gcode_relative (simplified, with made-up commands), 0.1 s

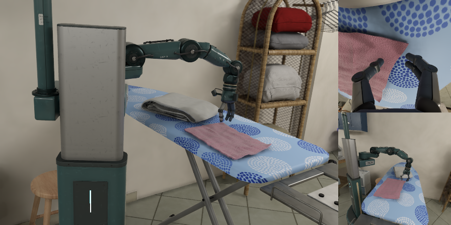R 262 -527 937, -11 6 -99, 70 -70 -12, 43, tips 0 -29 122, 10 28 123, -10 28 123. Camera -1167 -163 1385, 95 -8 -29, -6 -100 6

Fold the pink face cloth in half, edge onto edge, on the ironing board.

G91 G1 X1.5 Y-1.5 Z-0.1 A-0.6 B0.0 C0.0 S43.5
